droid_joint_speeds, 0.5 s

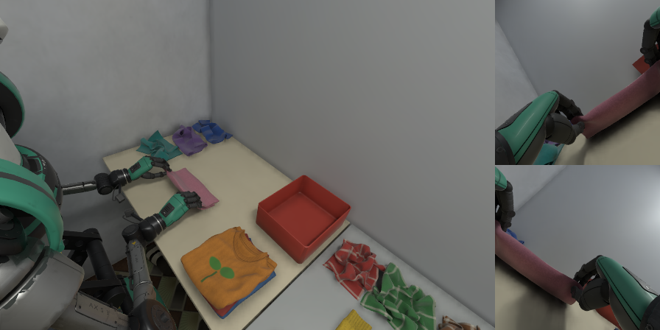R joints 26 27 -86 96 -72 -73 108, 428 10 51, 81 8 -58, 57 8 82, 2, tips 17 43 121, 21 60 125, 4 59 125, -13 55 122, -28 57 109. L joints -28 9 -1 107 0 17 8, 426 217 52, 81 -8 -58, -57 6 -82, 1, tips 17 -42 122, 22 -60 126, 3 -57 125, -13 -52 122, -28 -54 109. Torso joints 311. Base. Camera 166 -516 707, 54 55 -63, 76 -65 8

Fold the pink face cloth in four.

[-0.01, 0.01, -0.01, 0.02, -0.01, -0.01, -0.01, 1.00, 0.000, 0.000, 0.000, 0.000, 0.000, 0.000, 0.000, 0.000, 0.000, 0.000, 0.000, 0.000, 0.000, 0.000, 0.000, -0.03, 0.00, 0.00, 0.04, 0.00, -0.02, 0.00, 1.00, -0.002, 0.028, 0.010, 0.000, -0.017, 0.004, 0.001, -0.010, 0.004, 0.000, -0.009, 0.000, 0.000, -0.012, 0.000, 0.000, 0.000, 0.000, 0.000]
